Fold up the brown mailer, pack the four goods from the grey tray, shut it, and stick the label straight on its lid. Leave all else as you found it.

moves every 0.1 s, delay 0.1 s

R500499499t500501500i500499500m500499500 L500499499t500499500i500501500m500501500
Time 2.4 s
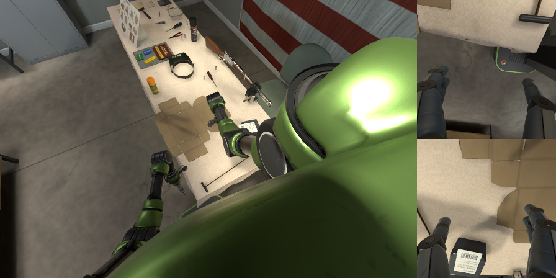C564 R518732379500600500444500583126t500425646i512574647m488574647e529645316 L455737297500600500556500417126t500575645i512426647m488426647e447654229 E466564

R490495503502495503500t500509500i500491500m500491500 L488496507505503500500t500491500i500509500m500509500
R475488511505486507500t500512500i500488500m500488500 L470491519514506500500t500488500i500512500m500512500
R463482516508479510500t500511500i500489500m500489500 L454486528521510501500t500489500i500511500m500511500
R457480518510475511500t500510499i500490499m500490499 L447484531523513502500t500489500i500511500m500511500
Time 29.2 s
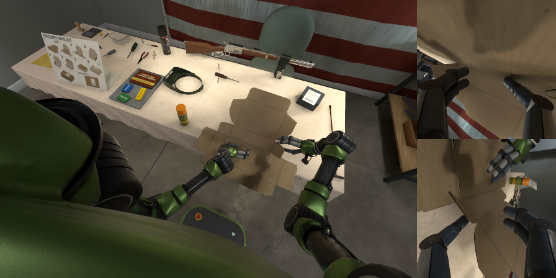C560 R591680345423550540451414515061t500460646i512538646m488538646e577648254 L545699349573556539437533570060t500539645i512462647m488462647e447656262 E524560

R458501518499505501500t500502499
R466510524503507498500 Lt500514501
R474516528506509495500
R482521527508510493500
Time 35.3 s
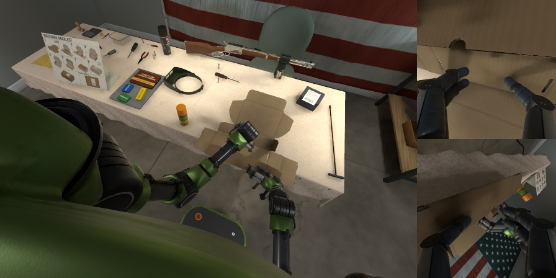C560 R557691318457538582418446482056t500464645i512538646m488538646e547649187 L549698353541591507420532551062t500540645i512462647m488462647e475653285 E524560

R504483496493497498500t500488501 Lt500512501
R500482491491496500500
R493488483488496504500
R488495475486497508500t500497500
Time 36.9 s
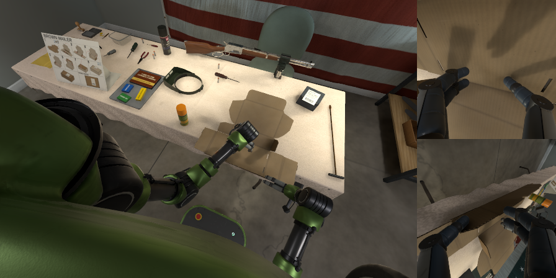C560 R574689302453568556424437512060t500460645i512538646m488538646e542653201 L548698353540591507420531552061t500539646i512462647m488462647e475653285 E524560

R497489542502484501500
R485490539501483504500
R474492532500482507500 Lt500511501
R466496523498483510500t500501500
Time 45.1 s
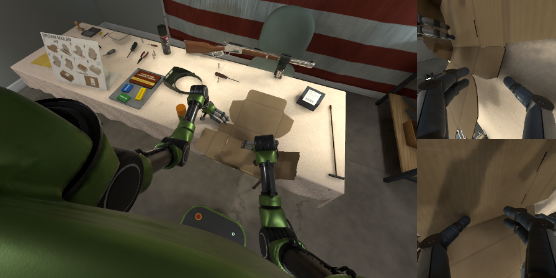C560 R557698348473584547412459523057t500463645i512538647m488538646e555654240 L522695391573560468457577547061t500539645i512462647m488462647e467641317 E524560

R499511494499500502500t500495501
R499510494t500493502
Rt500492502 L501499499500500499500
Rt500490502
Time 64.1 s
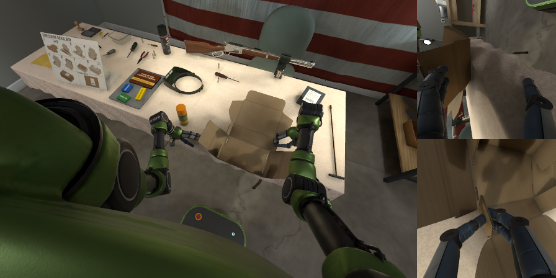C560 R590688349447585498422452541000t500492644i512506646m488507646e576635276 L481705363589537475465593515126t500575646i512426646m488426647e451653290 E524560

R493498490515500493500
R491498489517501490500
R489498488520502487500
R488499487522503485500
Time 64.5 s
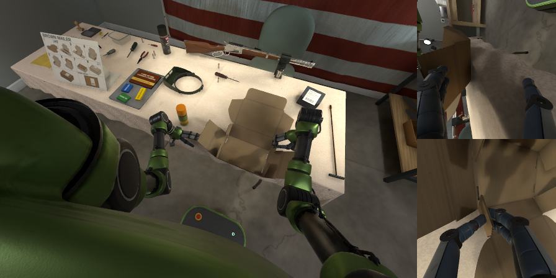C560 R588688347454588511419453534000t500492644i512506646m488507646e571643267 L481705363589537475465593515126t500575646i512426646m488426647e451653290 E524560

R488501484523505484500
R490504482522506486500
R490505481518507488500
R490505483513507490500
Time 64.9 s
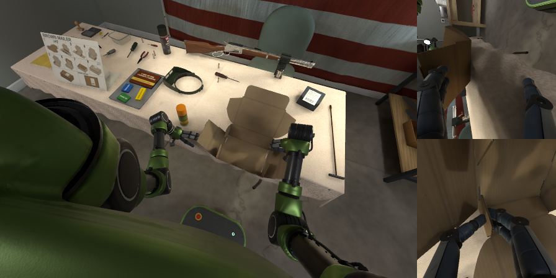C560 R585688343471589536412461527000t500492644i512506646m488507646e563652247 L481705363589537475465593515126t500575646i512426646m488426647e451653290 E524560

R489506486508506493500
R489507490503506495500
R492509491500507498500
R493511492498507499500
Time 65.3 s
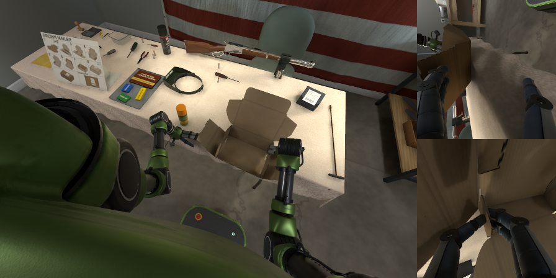C560 R582690339483586548411466530000t500492644i512506646m488507646e558655235 L481705363589537475465593515126t500575646i512426646m488426647e451653291 E524560

R492508494498505499500t500523487
R490505497
R495506497500502503500
R501509495501502506500
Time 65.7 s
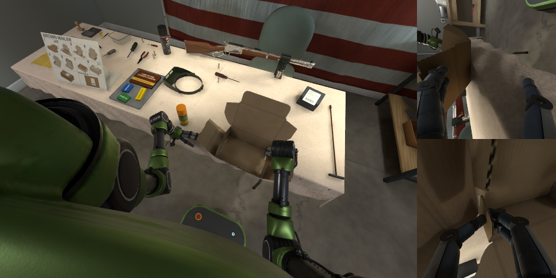C560 R579692338489587548412468536000t500493644i512506647m488507645e557655233 L481706364589537475465593515126t500575646i512426646m488426647e451653291 E524560

R504509494501501506500t500522488i500476486
hold
Rt500520489m500478488
R501505499499500502500 L500500500
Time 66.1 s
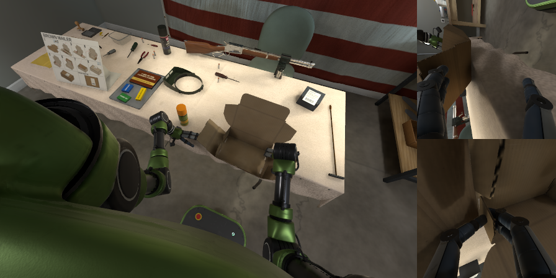C560 R579693337485585551414463536000t500494643i512506647m488509646e558656232 L481705364589537475466593515126t500575646i512426646m488426647e451653291 E524560

hold
hold
hold
R498505499498500499500t500519490m500477488 L506487487487481499500t500492500i500509500m500509500
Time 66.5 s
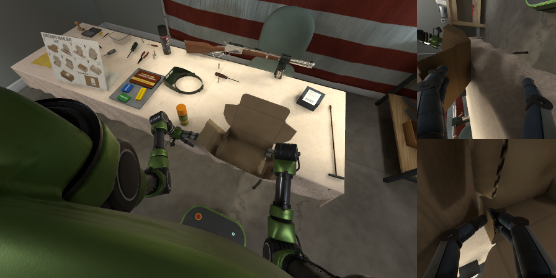C560 R580693337484585551415463536000t500494643i512506647m488509646e558656231 L481706364589537475465593515126t500575646i512426646m488426647e451653291 E524560

R496504498497500498500 L513475474474462499500t500488500i500512500m500512500
R496505497497500497500 L519465464465451500500i500512500
R497506496497500498500 L523462461464452501500t500491499i500511500m500509499
R499508495497500500500 L530461461466457503500t500490499i500511499m500510499
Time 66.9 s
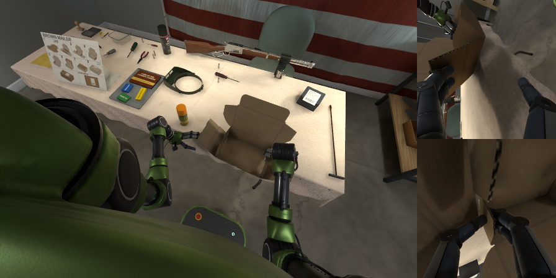C560 R579693336487586550414465537000t500494643i512506647m488508645e557656231 L484699358594534498466592482110t500565646i512438647m488437647e453656277 E524560

R501510494497501501500i500475485 L536461461468463505500t500490500i500511500m500511500
R501508496 L540465464472467506500t500489500i500511500m500511500
R500505498 L541470468475470507500t500488500i500506500m500512500
R500503499498500500500t500519491 L539478475481473507500t500490500i500505500m500505500
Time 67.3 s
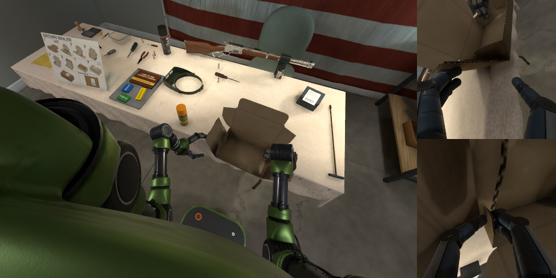C560 R579695336488586549414466538000t500494643i512506647m488508645e557656231 L495687346585545528481574436086t500553646i512451647m488449647e455656256 E524560

L537485481487476506500t500496500i500505500m500505500
L532493487499483505500t500498500i500503500
R500504499 L526498492509489504500t500491499i500508500m500509500
L519501495515496504500t500494500i500505500m500505500
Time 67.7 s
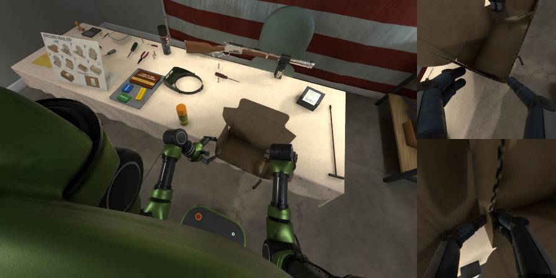C560 R579695336488587549414467538000t500494643i512506647m488508645e557656231 L508681339570558542497561421072t500545646i512456646m488456647e450654247 E524560

L515501497515499504500t500494500i500505500m500505500
Rt500518491i500474484 L511501497510501505500t500495500i500507500m500505500
L508501498505501506500t500495499m500505499
L505502498502501506500
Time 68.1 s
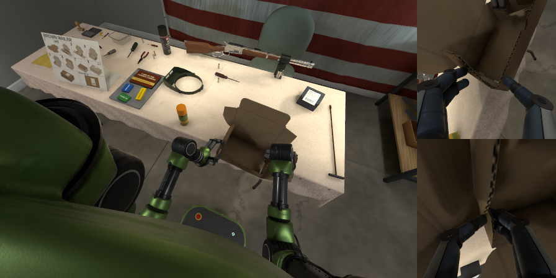C560 R579695336489587549414467538000t500494643i512506647m488508645e557656232 L514681338565554554496573432060t500538645i512460647m488462647e444652242 E524560

L504502499501501506500t500496500i500506500m500503500
L504504499502502507500t500499500m500501500
L505504499504502507500i500504499
L506505499505503506500t500501500i500503500m500499500
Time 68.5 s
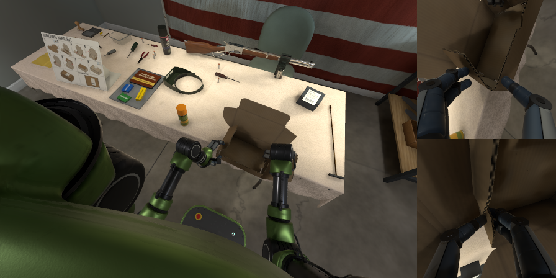C560 R579695336489587549414467538000t500494643i512506647m488508645e557656231 L515682338561557555491574433053t500535645i512462647m488466646e443653244 E524560

L505506499506503505500i500502500
R501504499500499503500 L504506499505503504500t500502500m500498500
R501505499501499505500 L504505500505502503500i500501500
R502505498501499505500
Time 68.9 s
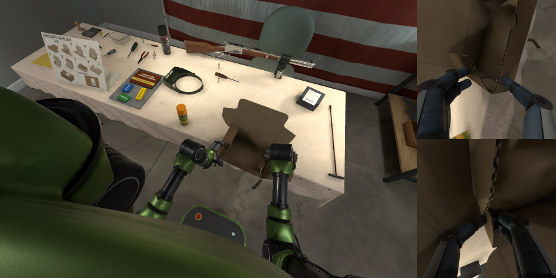C560 R579695336488586549414467538000t500494643i512506647m488508645e557656231 L516684337560557556484577439055t500536645i512462647m488466646e441652244 E524560

Rt500517492i500473483
L502501500500501501500
hold
hold
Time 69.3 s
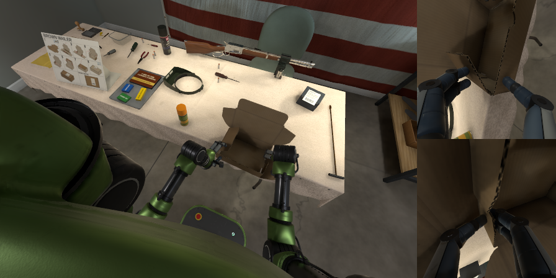C560 R579695336485585551414463536000t500494643i512506647m488508646e557656230 L516685338559556558483579441057t500537645i512462647m488465646e440652245 E524560

L501501500
L501501500500501502500t500497500i500504500m500502500
L502502501500501505500t500496500i500505500m500503500
L503502501500502506500t500495500
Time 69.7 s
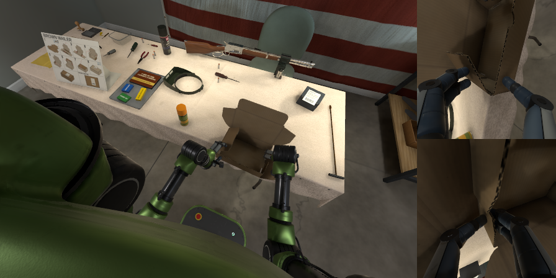C560 R579695336485585551414463536000t500494643i512506647m488508646e557656230 L516685338559557557481578441056t500536645i512462647m488465646e440652245 E524560

L503504501501502506500t500497500
L503506500502501504500t500499500m500500501
L502508500505500502500t500501500i500503499m500499500
Rt500516493i500473482m500476487 L501509500506498500500i500502500
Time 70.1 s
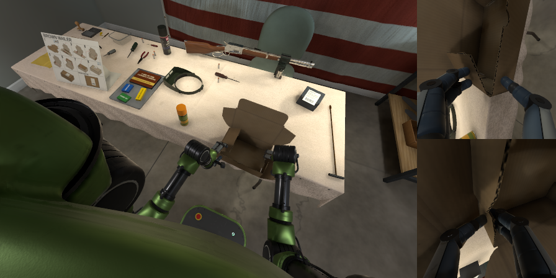C560 R579695336485585551414463536000t500494643i512506647m488508646e557656230 L517686338556559557476578443052t500534645i512463647m488467647e440653247 E524560

L500510499505498500500t500502501m500499500
L500509500503496502500
L501509502499495505500m500499500
L502508502497493506500t500501500m500499500
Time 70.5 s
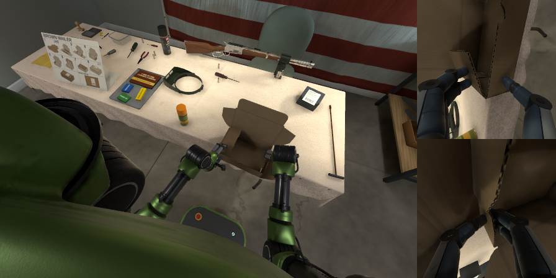C560 R579695336485585551414463536000t500494644i512506647m488508646e557656230 L517688338554556562477581447055t500536646i512461647m488466647e438652246 E524560

L502508502496492506500
L502506501497491504500i500503500
L501506501497491502500
L501505500497492500500t500499500i500503500m500502500
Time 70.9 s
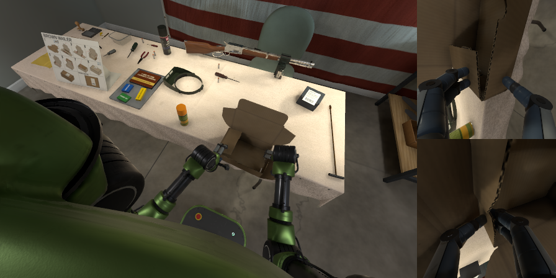C560 R579695336485585551414463536000t500494644i512506647m488508646e557656230 L518690338546561565477578442057t500537645i512462647m488464646e438653249 E524560

L501504500498493499500t500497500i500504500m500504500
Lt500496500m500505500
Lm500504500
Lt500498500i500502500
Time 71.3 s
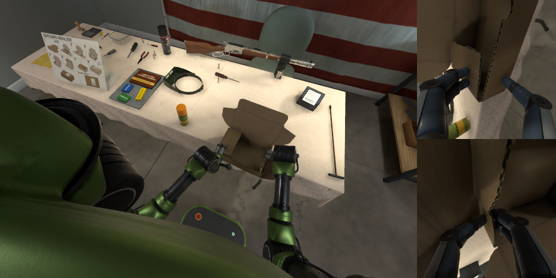C560 R579695336485585551414463536000t500494644i512506647m488508646e557656230 L518691338541562567483578439055t500536645i512463647m488463647e438653250 E524560

Lt500499500i500501500m500503500
Rt500516494i500472481 Lt500501500
hold
L499503501500502502500i500501500m500502500
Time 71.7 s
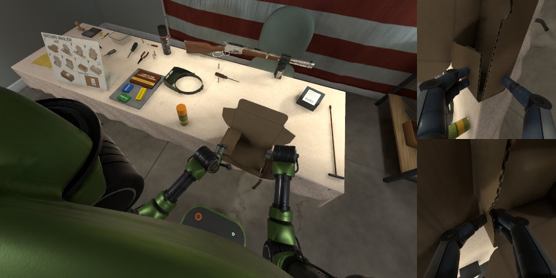C560 R579695336485585551414463536000t500493644i512506647m488508646e557656230 L518691338541562567483578439056t500536645i512463647m488463647e438653250 E524560

L493507502505516509500t500499500i500501500m500501500
L486511504510531517500t500500501i500499500m500499500
L483510507513540522500t500502500i500498500m500498500
L484506509514542522500t500504500i500498500m500497500
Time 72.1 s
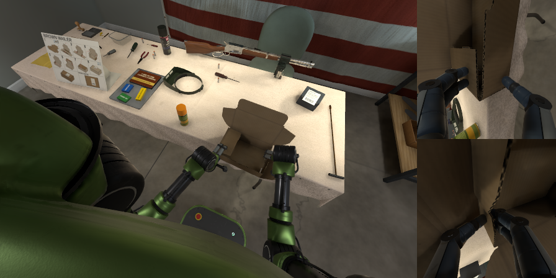C560 R579695336485585551414463536000t500493644i512506647m488508646e557656230 L516692339548561563462579452059t500536646i512460647m488461646e438653249 E524560

L489499513515541521500t500505500i500498500m500497501
L494494517516541520500t500507500i500499500m500496501
R500504500 L499492519516541519500t500505500m500496500
L502492520516539518500i500502500m500500499
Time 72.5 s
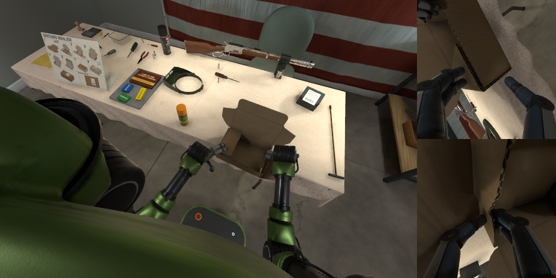C560 R579695335485585551414463536000t500493644i512506647m488508646e557656230 L513691343561564547430571494070t500543646i512454647m488456647e441653248 E524560

L503493516513531515500
L503495512510522512500
L502498507506512507500i500503500
Li500504500
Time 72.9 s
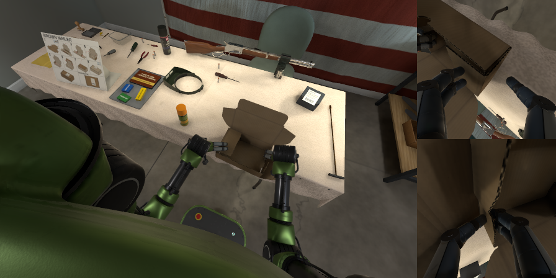C560 R579695335485585551414463536000t500493644i512506647m488508646e557656230 L514689348564569534424557531072t500544646i512454647m488457646e445654252 E524560

hold
L500500500500500501500i500505500
hold
Li500506500
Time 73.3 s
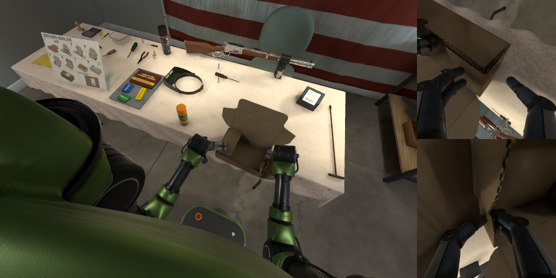C560 R579695336485585551414463536000t500493644i512506647m488508646e557656230 L514689348564569533424555533072t500544646i512454647m488457646e445655252 E524560

Rt500516493i500471480
L505500503498508501500t500495500i500501500m500505501
L513500509495522503500i500499500
L518499513493532504500m500505500
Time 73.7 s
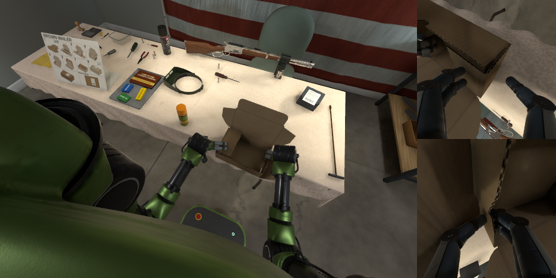C560 R579695336485585551414463536000t500493644i512506647m488508646e557656230 L515689349565570529425555536068t500542646i512455647m488459647e446655253 E524560

L518499514494534505500t500495500m500505500
L513501511497526506500t500495500m500505500
R500504500499500501500 L509506507500515507500t500495500m500505500
L505509503502504509500t500495500m500505500
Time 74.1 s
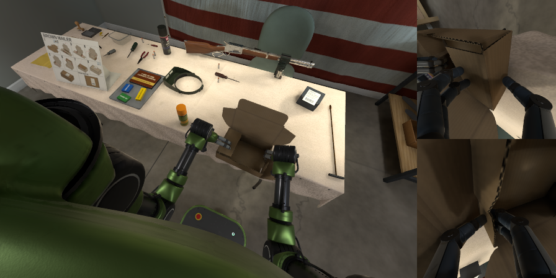C560 R579695335485585550414463536000t500493644i512506647m488508646e557656230 L520689352566575500439554558061t500536646i512453646m488465647e454656266 E524560

L503511502503497510500t500495500i500501500m500501500
L502510502503494511500t500495500
L501510503504492512500t500494500
L500510503504492513500t500494500m500501500
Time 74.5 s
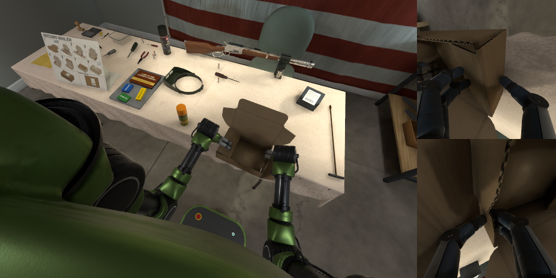C560 R579695336485585551414463536000t500493644i512506647m488508646e557656230 L521693353557582504432545558055t500531646i512453646m488465647e456656269 E524560

L500510504504492515500t500494500m500501500
L501511504503493516500t500494500m500501500
L502511505503494517500t500494500m500501500
L503510505503495517500t500494500m500501500
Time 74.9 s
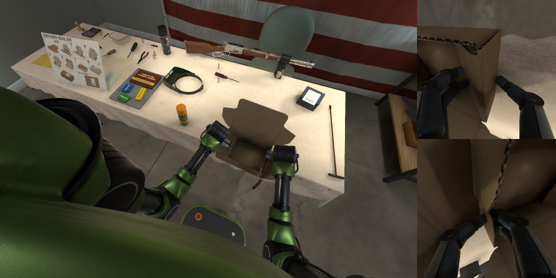C560 R579695336485585551414463536000t500493644i512506647m488508646e557656230 L521696355542590511421530553049t500524646i512453646m488462647e458656272 E524560

L503508505503495516500t500494500m500501500
Ri500470479m500475486 L502505504502496513500t500494500m500501500
L499503502501497509500t500495498i500504500m500505500
L496501501t500487494i500513500m500514498
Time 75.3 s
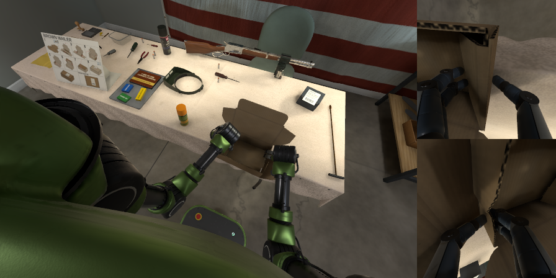C560 R579695335485585551414463536000t500493644i512506647m488508646e557656230 L521699356525596516414514550043t500517646i512453646m488460646e463655276 E524560

L495500500500499503500t500479489i500521498m500523496
L496499500499500501500t500479489i500521498m500524495
L498498500499500499500t500480490i500518496m500523494
L499498501499501497500t500481492i500515497m500521495
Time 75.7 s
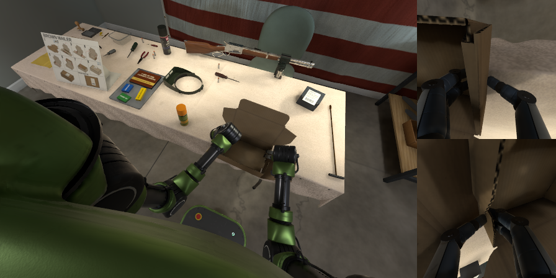C560 R579695335485585551415463536000t500493644i512506647m488508646e557656230 L519699356522596515414512549021t500508641i512468646m488471645e464655277 E524560

L499498501499501496500t500487496i500510498m500517496
L499498501498501495500t500488496i500509498m500516496
L499498500498501495500t500487494i500509498m500516496
L499498500497501494500t500485492i500510497m500518495
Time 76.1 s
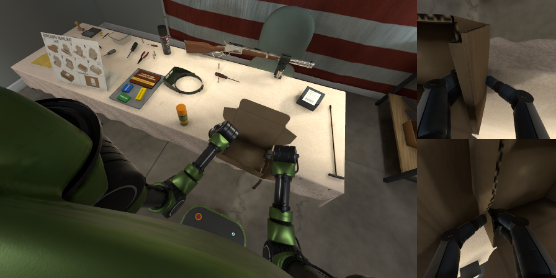C560 R579695335485585551415463536000t500493644i512506647m488508646e557656230 L519699357526596513415516550016t500505642i512471645m488473646e463655277 E524560

L499497501497502494500t500484492i500511497m500518494
L499497501497502494500t500482491i500514496m500521493
L499497501497502494500t500483492m500521493
L500498500498501495500t500484493i500512497
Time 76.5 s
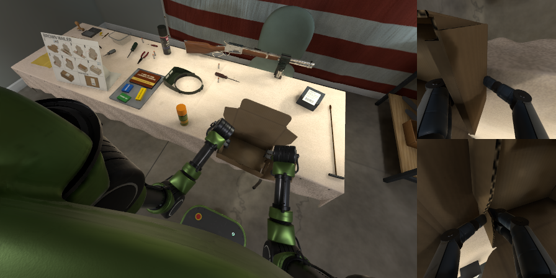C560 R579695335485585551415463537000t500493644i512506647m488507645e557656230 L518698357532594509417523551004t500500640i512478644m488480644e462656276 E524560

Ri500469478m500477487 L501498500498501496500t500486494i500510497m500518494
Li500511497m500519494
hold
Li500512496m500519493
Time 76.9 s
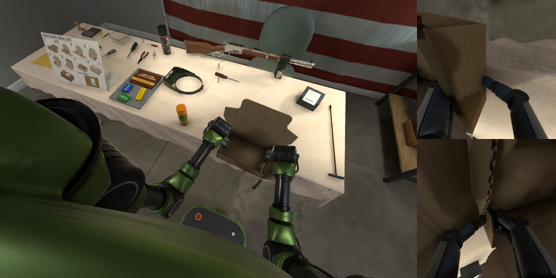C560 R579695335485585551415463537000t500493644i512506647m488507645e557656230 L518698357536593507419528551003t500499641i512478645m488479646e462656276 E524560

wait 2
L501500500497501493500
L500501501494503487500
L500502501491504483500
L500502501491505482500
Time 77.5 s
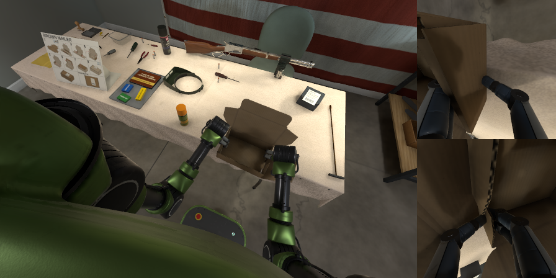C560 R579695335485585551415463537000t500493644i512506647m488508645e557656230 L518698357541591504421534551004t500500642i512478645m488480646e461656276 E524560

L500503500493504485500
L500505500495503489500
R499504499 L500507499
L500507499499501496500
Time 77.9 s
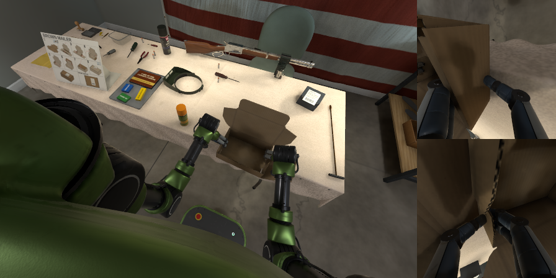C560 R579695335485585551415463537000t500493644i512506647m488508645e557656230 L518700357554584495429549551006t500503643i512479644m488481646e460656276 E524560

L500507499501501499500
L499509499501500500500
L499510500501500501500
L498511499
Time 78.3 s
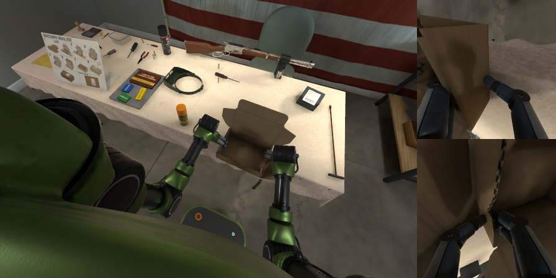C560 R579695336485585551414463536000t500493644i512506647m488508646e557656230 L518701358553584495429548551006t500502643i512478644m488480646e460656277 E524560

L499511499500500500500t500480488i500511498m500517494
hold
hold
hold
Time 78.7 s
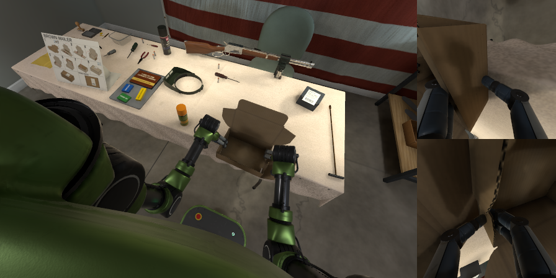C560 R579695336485585551414463536000t500493644i512505647m488508646e557656231 L518701359552585497427546551005t500500642i512476644m488479646e460656277 E524560

hold
hold
R499504500497500501500t500515493i500473481m500478488 L500506498501500500500
R498502499497499500500t500507498i500486493m500490496 L500503497502500502500
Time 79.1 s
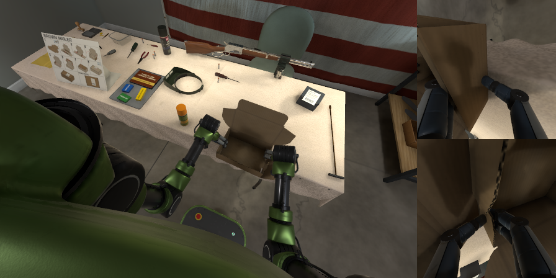C560 R579695336485585551414463536000t500493644i512505647m488508646e557656231 L518701359552585497427546551005t500499642i512476644m488479646e460656277 E524560

R500492493496497500500t500499500i500501500m500500501 L501501496503499503500
R503478486496494501500t500498500i500502500m500502500 L501499496503499503500
R509464482497493501500t500497500i500503500m500503500 L501498496502499503500
R517454481499492501500t500497499i500503499m500503499 L501497497502499503500t500481488i500513497m500520492
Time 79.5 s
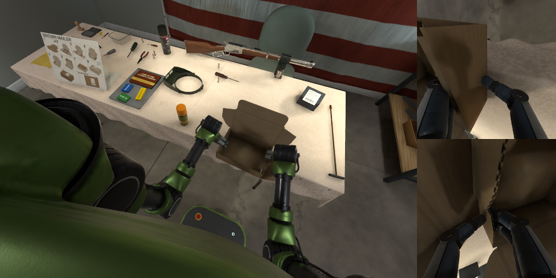C560 R579693333484586548413465535001t500491645i512508648m488510647e557656230 L518701357549587499425542551004t500499642i512477644m488478646e460656275 E524560

R528449485502493501500t500490500i500512499m500509499 L500497499
R539447489503493501500t500482501i500518498m500517498 L499499502501498502500
R548455493504494502500t500476501i500525499m500527498 L501500505500498501500
R553468493503495503500t500480501i500521500m500521500 L503501509500498500500t500483490i500512496m500518494
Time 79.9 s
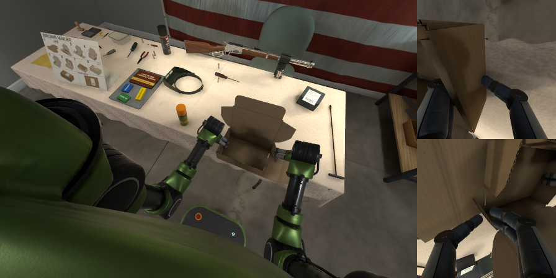C560 R587676328479586547411463527020t500482645i512518646m488520646e558656231 L518700357546589501424539551004t500498642i512477645m488479646e460656275 E524560

R557490491501497507500t500487500i500513500m500510500 L506500513500497499500t500486492i500510497m500517494
R557510488499499512500m500501501 L507499515500497499500t500488494i500508498m500515495
R553529487498500517500i500502500 L507499516500497499500
R546541489499500520500 L506499515500497499500
